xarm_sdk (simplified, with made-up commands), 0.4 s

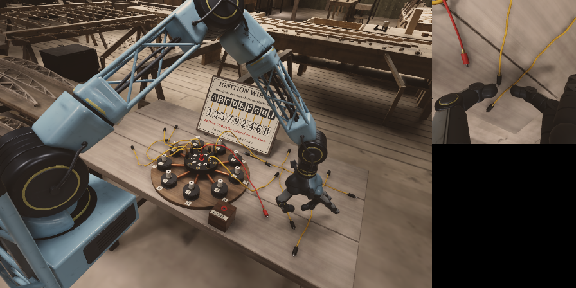R 578 -466 934, 5 -7 -100, 54 -84 9, 24, tips 0 -25 158, 30 125 157, 0 22 160, -30 125 157. Base. Camera -123 -454 1621, 75 35 -56, 46 -88 6
arm.set_servo_cartesian([578.4, -465.6, 934.2, 174.9, -0.2, 32.8])
arm.set_gripper_position(132)
arm.move_thumb(0.0, -24.7, 157.8)
arm.move_index(30.3, 124.8, 156.9)
arm.move_middle(0.0, 22.3, 160.1)
arm.move_ring(-30.3, 124.7, 156.9)
base.move(0.0, 0.0, 0.0)

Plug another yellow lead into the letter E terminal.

arm.set_servo_cartesian([578.6, -468.1, 923.8, 174.5, -0.3, 33.3])
arm.set_gripper_position(131)
arm.move_thumb(0.0, -24.4, 157.7)
arm.move_index(30.3, 124.5, 156.4)
arm.move_middle(0.0, 22.7, 160.4)
arm.move_ring(-30.3, 124.8, 156.8)
